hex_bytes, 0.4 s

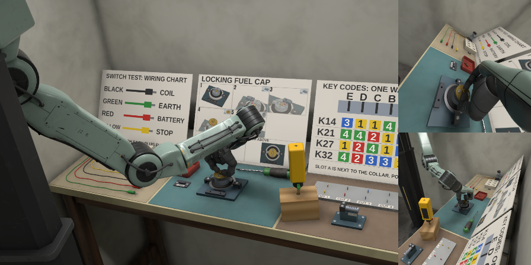R -69 897 1418, -4 100 5, -68 -7 73, 2, tips 22 41 128, 24 70 130, 8 53 79, -13 50 71. Camera 949, -7 46 88, 99 16 0

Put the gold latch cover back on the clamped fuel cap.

7FF7F985D7F681981EFEB800800800800800800800800800800800800
